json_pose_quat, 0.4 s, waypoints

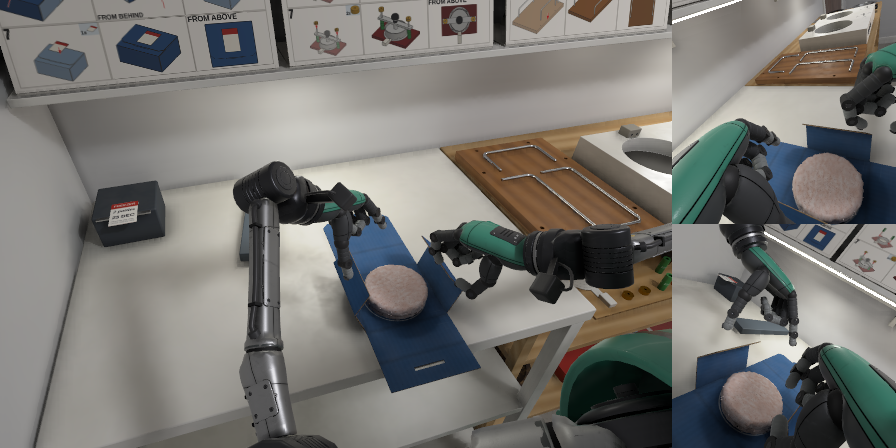R 421 227 928, 23 36 -90, 78 49 39, 18, tips 17 24 106, 17 70 108, 6 43 74, -10 40 66, -21 39 60. L 486 342 942, -13 -36 -92, -77 62 -14, 72, tips 15 12 123, 15 -106 123, 6 -44 75, -10 -41 66, -22 -39 60. Base. Camera -8 464 1406, 76 -11 -63, -14 -99 0
{"right": {"position": [0.421, 0.227, 0.928], "rotation": [0.017, 0.454, 0.863, 0.220], "gripper": 0.018, "thumb": [0.017, 0.024, 0.106], "index": [0.017, 0.070, 0.108], "middle": [0.006, 0.043, 0.074], "ring": [-0.010, 0.040, 0.066], "little": [-0.021, 0.039, 0.060]}, "left": {"position": [0.486, 0.342, 0.942], "rotation": [0.137, 0.411, -0.891, 0.140], "gripper": 0.072, "thumb": [0.015, 0.012, 0.123], "index": [0.015, -0.106, 0.123], "middle": [0.006, -0.044, 0.075], "ring": [-0.010, -0.041, 0.066], "little": [-0.022, -0.039, 0.060]}, "base": [0.000, 0.000, 0.000]}

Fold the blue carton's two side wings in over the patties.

{"right": {"position": [0.399, 0.235, 0.932], "rotation": [0.060, 0.376, 0.889, 0.253], "thumb": [0.017, 0.023, 0.106], "middle": [0.006, 0.043, 0.075]}, "left": {"position": [0.494, 0.333, 0.950], "rotation": [0.145, 0.275, -0.940, 0.139], "gripper": 0.071, "thumb": [0.015, 0.011, 0.123], "index": [0.015, -0.105, 0.123], "ring": [-0.010, -0.041, 0.067], "little": [-0.021, -0.040, 0.060]}}
